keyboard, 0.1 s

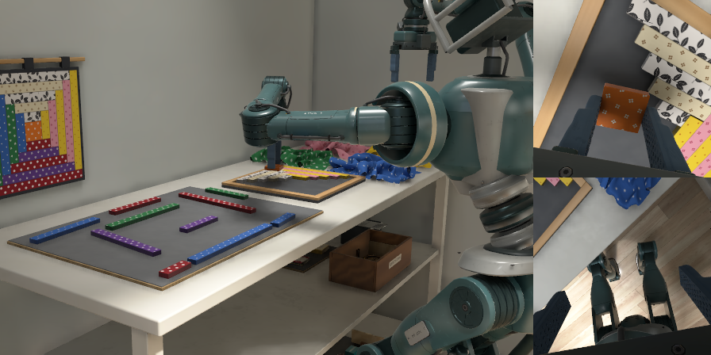R 395 108 1693, 0 100 0, 89 0 45, 110. L 25 347 1698, 0 100 0, 29 0 96, 43. Base. Camera 419, 0 22 97, 100 -1 0

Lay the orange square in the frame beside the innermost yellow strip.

L> d13 w5 e4 x5
